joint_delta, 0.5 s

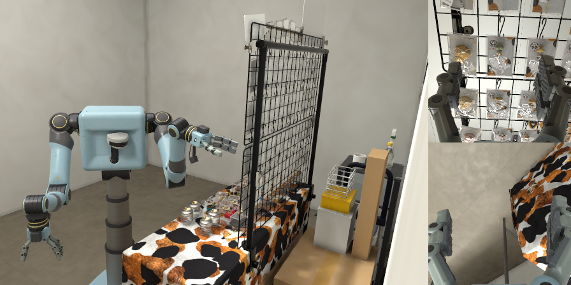R joints 29 0 86 0 -115 0, 512 -242 846, -2 0 -100, 0 100 0, 104. L joints 53 7 101 -37 -83 20, 648 432 1296, 71 68 -21, -69 72 -1, 85. Torso joints 463. Camera 1692 143 1617, -94 21 -26, 21 98 4

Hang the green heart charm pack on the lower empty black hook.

R500500501501500500500 L535481505495419469500
